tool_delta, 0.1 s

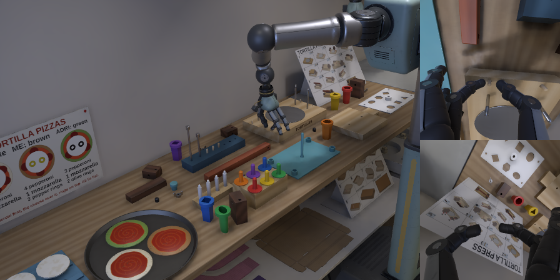R 666 628 2223, 0 100 0, -15 0 -99, 28, tips 0 -24 129, 23 102 129, 0 22 131, -23 103 129. L 191 879 1749, 7 100 0, -66 4 75, 19, tips 0 21 144, 23 -83 143, 0 -16 147, -23 -83 143. Base. Camera 949, -4 47 88, 100 8 0

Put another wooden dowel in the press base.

R500500500500500500501t500500500i500500500m500500500r500499500 L536511486500504500504t500500500i500485490m500497500r500485490 B500500500
